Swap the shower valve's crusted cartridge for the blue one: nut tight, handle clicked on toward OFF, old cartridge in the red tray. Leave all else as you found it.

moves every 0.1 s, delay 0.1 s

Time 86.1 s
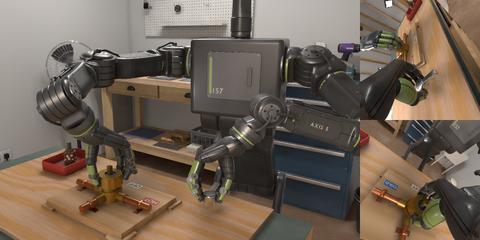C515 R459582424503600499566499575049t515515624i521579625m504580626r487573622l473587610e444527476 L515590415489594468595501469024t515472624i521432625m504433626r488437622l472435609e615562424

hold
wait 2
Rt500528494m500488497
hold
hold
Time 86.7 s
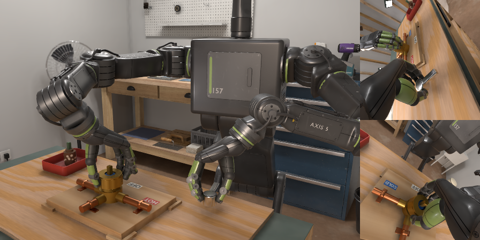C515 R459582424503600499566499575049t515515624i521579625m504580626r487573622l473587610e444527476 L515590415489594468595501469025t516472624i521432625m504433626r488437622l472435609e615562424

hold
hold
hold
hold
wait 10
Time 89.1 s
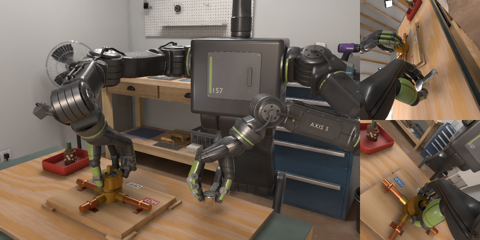C515 R459583424503600499536499593049t515515624i521579625m503579626r487573622l473587610e450525472 L515590415489594468595501469025t516472624i521432625m504433626r488437622l472435609e615562424

R500502500500501500500
R501502501500509500500
R500502502499515500500
R500502503499518500500
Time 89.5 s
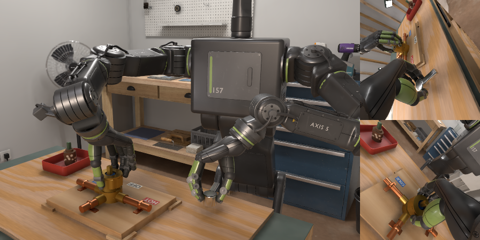C515 R459582424503600500536499593049t515515624i521579625m503579626r487573622l473587610e451524471 L515590415489594468595501469025t516472624i521432625m504433626r488437622l472435609e615562424

R500502502500519500500
R500501501500517500500
R500501502500514500500e493500505
R501502502500509500500
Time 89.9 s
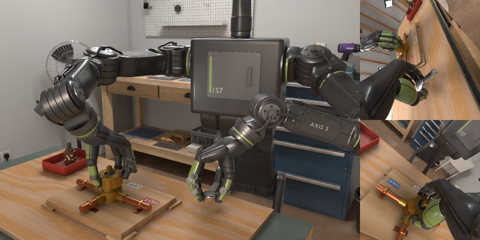C515 R459582424503600499560499580049t514515624i521579625m503580626r487573622l473587610e446525475 L515590415489594468595501469025t516472624i521432625m504433626r488437622l472435609e615562424

hold
hold
R501501501499501500500
hold
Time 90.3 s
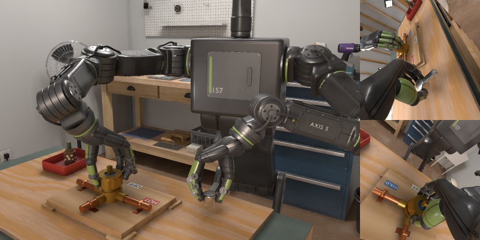C515 R459583424503600499566499575049t515515624i521579625m503579626r487573622l473587610e444524476 L515590415489594468595501469025t516472624i521432625m504433626r488437622l472435609e615562424

hold
hold
hold
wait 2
R500502502500496500500
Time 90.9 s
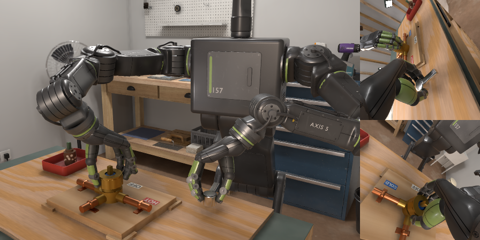C515 R459582424503600498566499575049t515515624i521579625m503579626r487573622l473587610e444524476 L515590415489594468595501469025t516472624i521432625m504433626r488437622l472435609e615562424

R499502502500491500500
R500501501500486501500
R501501500500483501500
R501501500500481500500
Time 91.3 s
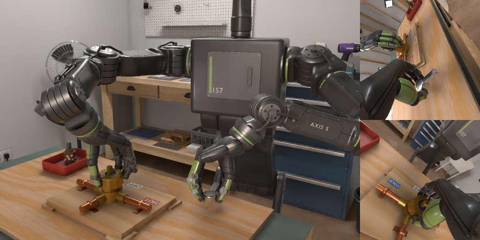C515 R459582424503600499551499586049t515515624i521579625m503579626r487573622l473587610e448525474 L515590415489594468595501469025t516472624i521432625m504433626r488437622l472435609e615562424

R500502501500481500500
R500502501500485500500e510498493
R499501501500490501500
R500501501500498501500
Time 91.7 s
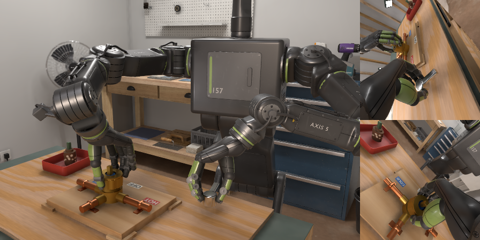C515 R459583424504600500532499595049t515515624i521579625m503579626r487573622l473587610e451524471 L515590415489594468595501469025t516472624i521432625m504433626r488437622l472435609e615562424

R500502501500506500500 Lt501484496
R500502502500513500500
R500501503500517500500
R500502503499519500500
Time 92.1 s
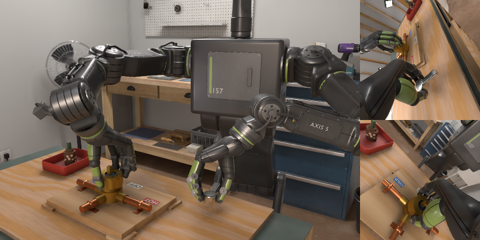C515 R459583424503600500543499590049t514515624i521579625m503579626r487573622l473587610e450524472 L515590415489594468595501469025t515473624i521432625m504433625r488437622l472435609e615562424

R500502502499518500500
R500501502500515500500
R501501502500511500500e495500503 Lt502483495i499513496
R501502502500506500500
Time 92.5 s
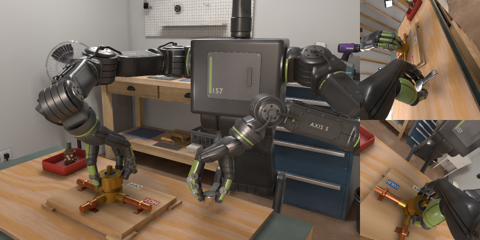C515 R459583424503600499563499577049t514515624i521579625m503579625r487573622l473587610e446525475 L515590415489594468595501469025t515473624i521432625m504433625r488437622l472435609e615562424

hold
R501501501500501500500
hold
R500502502500499500500
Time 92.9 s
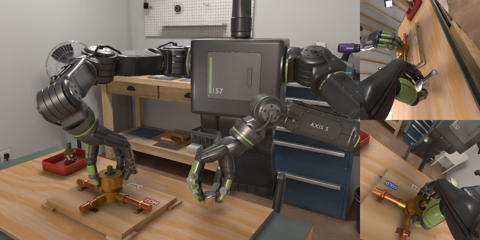C515 R459582424503600499566499575049t514515624i521579625m503579625r487573622l473587610e445524476 L515590415489594468595501469025t515473624i521432625m504433625r488437622l472435609e615562424

R500502502500496500500
R500501502500492500500
R500501501500487500500
R500502500500483500500
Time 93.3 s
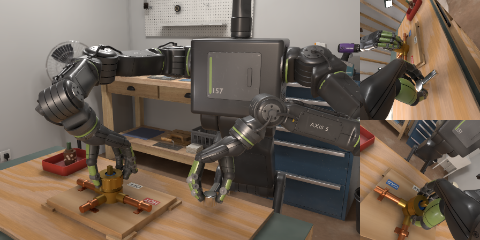C515 R459582424503600499559499580049t514515624i521579625m503580626r487573622l473587610e446525475 L515590415489594468595501469025t515473624i521432625m504433625r488437622l472435609e615562424

R501502500500481500500
R500501502500481500500
R499501502499484500500e507497494
R499501501499489501500
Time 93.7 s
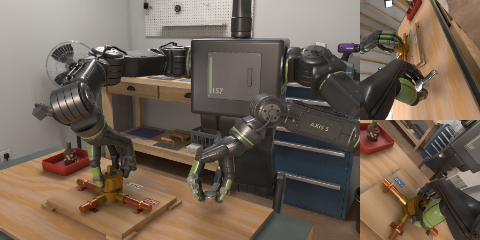C515 R459583424504600500533499594049t515515624i521579625m503579626r487573622l473587610e451524471 L515590415489594468595501469025t515473624i521432625m504433625r488437622l472435609e615562424

R500501501500498501500
R500502501500507500500
R500502502500513500500
R500501503500517500500
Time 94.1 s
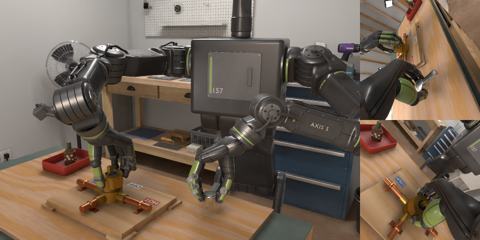C515 R459583423503600500537499593049t514515624i521579625m503580625r487573622l473587610e451524471 L515590415489594468595501469025t515473624i521432625m504433625r488437622l472435609e615562424

R500502503500519500500
R499502502500519500500 Lt503482495
R500501502500515500500m502488497e493499506
R500501502499511500500
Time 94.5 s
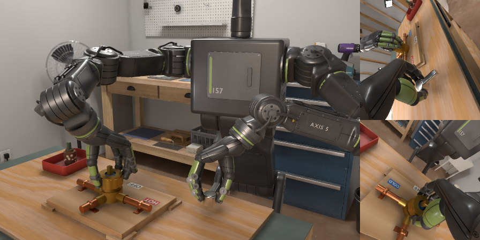C515 R459583424503600499562499578049t514515624i521579625m504580625r487573622l473587610e446524475 L515590415489594468595501469025t516473624i521432625m504433625r488437622l472435609e615562424

R501502502500506500500
hold
Rt503529494
hold
R500501502
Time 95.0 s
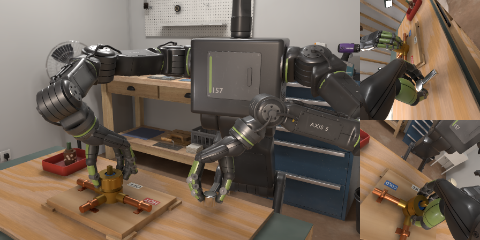C515 R459583424503600499566499575049t514515624i521579625m504579625r487573622l473587610e445524476 L515590415489594468595501469025t516473624i521432625m504434625r488437622l472435609e615562424

R500500502
R500499502
R500498502
R500497502t504529493i498484497
hold
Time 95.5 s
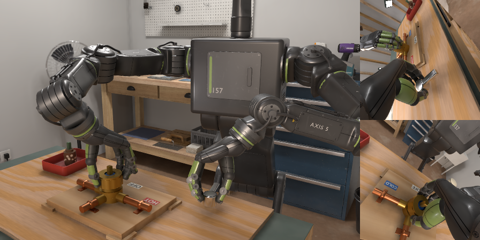C515 R459582424503600499566499575049t514515624i521579625m504579625r487573622l473587610e445524476 L515590415489594468595501469025t516473624i521432625m504434625r488437622l472435609e615562424

hold
hold
hold
hold
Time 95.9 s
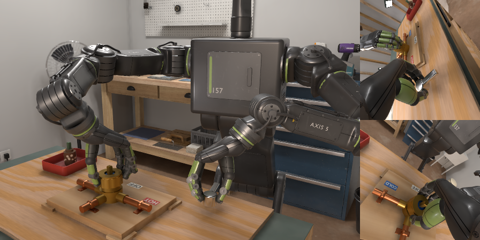C515 R459582424503600499566499575049t516515624i520579625m504579625r487573622l473587610e444524476 L515590415489594468595501469025t516473624i521432625m504434625r488437622l472435609e615562424

R499499502
hold
hold
R500499502500500501500t501528494
R500499502500500502500
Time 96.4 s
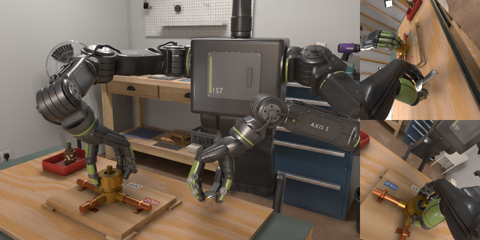C515 R459582424503600499566499575049t516515624i520579625m504580625r487573622l473587610e444524476 L515590415489594468595501469025t516473624i521432625m504434625r488437622l472435609e615562424

R500499502
R500500502
R500501502
R500501502
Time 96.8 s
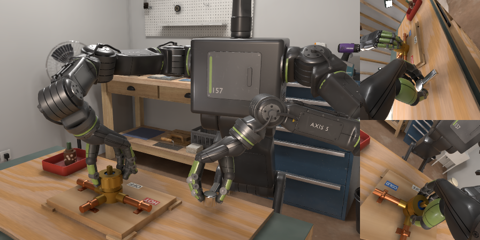C515 R459582424501600499566500575049t515515624i520579625m504579625r487573622l473587610e444524476 L515590415489594468595501469025t516473624i521432625m504434625r488437622l472435609e615562424

R500501502
hold
hold
R500500502500508500500
R500500502500519500500
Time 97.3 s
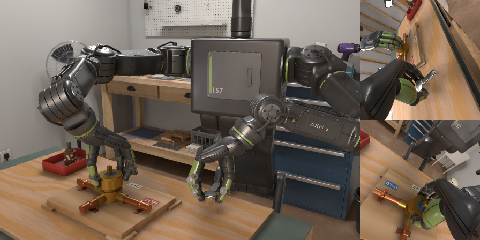C515 R459583424501600499566500575049t514515624i520579625m504580625r487573622l473587610e444524476 L515590415489594468595501469025t516473624i521432625m504434625r488437622l472435609e615562424

R500500503499534500500e477498521
R501500503499547501500
R501500503500553500500
R501500502500555499500e469494544
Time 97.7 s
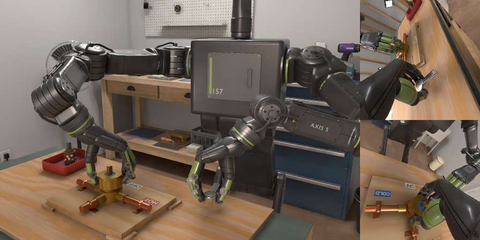C515 R459583424499600498593501536049t514515624i520579625m504580625r487573622l473587610e435523486 L515590415489594468595501469025t516473624i521432625m504434625r488437622l472435609e615562424

R501500502499556500500
R501500501499554500500e481484539
R501500501499548500500
R501500501500541500500t504529494
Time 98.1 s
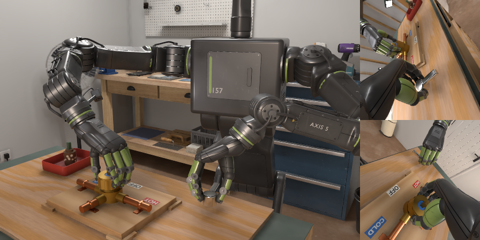C515 R460583424498600499589501455049t514515624i520579625m504580625r487573622l473587610e423518505 L515590415489594468595501469025t516473624i521432625m504434625r488437622l472435609e615562424

R501500500500536500500
R501500501500531500500e506469503
R501500501499526500500
R501500501500524501500
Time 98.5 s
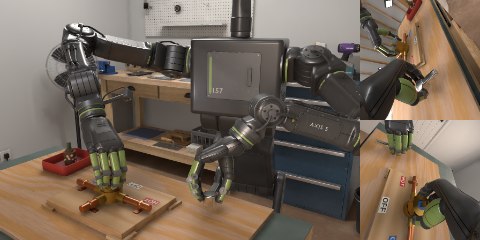C515 R460583424498600500548501412049t515515625i520579625m504580625r487573622l473587610e424504510 L515590415489594468595501469025t516473624i521432625m504434625r488437622l472435609e615562424

R501500501500524501500e513476491
R501500501500525500500e506492495
R501500501500527500500e499507496
R501500501500529500500e495518495
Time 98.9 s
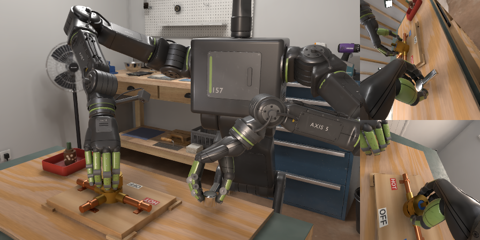C515 R460583424498600500517501402049t515515625i520579625m504580625r487573622l473587610e428498508 L515590415489594468595501469025t516473624i521432625m504434625r488437622l472435609e615562424

R501499500500531500500e496521491
R500500500500539500500
R500500500500548500500
R500499499500553501500e524498460
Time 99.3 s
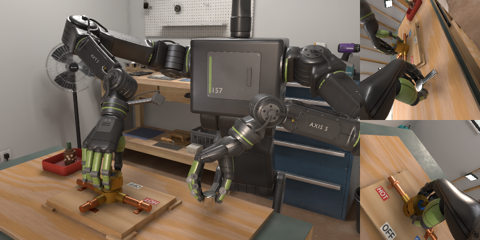C515 R460583424499600502468501405049t515515625i520579625m504580625r487573622l473587610e427504504 L515590415489594468595500469025t516473624i521432625m504434625r488437622l472435609e615562424

R500500499500554501500
R499499500500555500500e530503460
R498499500500555500500
R498500500500555500500e529510467
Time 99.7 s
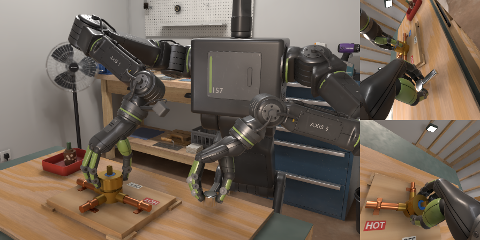C515 R460583423500600502405501468049t516515625i520579625m504580625r487573622l473587610e441506484 L515590415489594468595501469025t516473624i521432625m504434625r488437622l472435609e615562424

R498500501500554500500e529508471
R498500502500554500500
R498499502500554500500
R498500502500546500500t501529493i500483498e515516485
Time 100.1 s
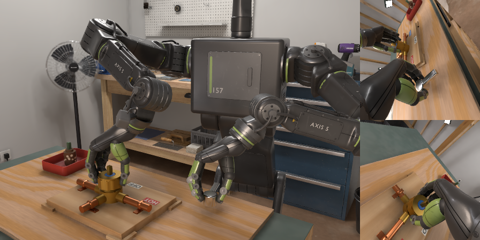C515 R459583423501600502408500539049t516515625i520579625m504580625r487573622l473587610e449509476 L515590415489594468595501469025t516473624i521432625m504434625r488437622l472435609e615562424

R499500502500533500500
R499499502500518500500
R499499502500506500500
hold
